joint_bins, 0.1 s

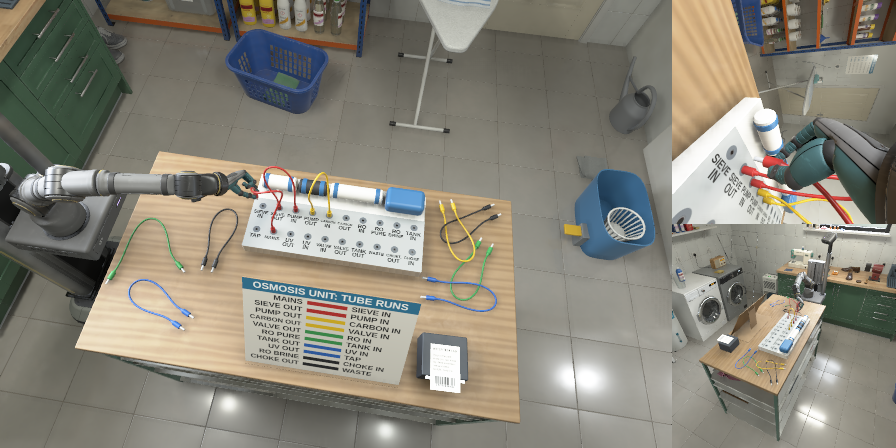R joints 15 45 32 55 15 41 -101, 702 99 129, 65 -10 -76, 18 98 3, 3, tips 13 28 104, 13 48 106, 5 38 53. Torso joints 467. Base. Camera 1011 -502 1191, -5 45 -89, 99 14 2

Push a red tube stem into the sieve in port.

130 129 130 132 129 123 125 0 128 128 128 128 128 128 128 128 128 128 128 128 128
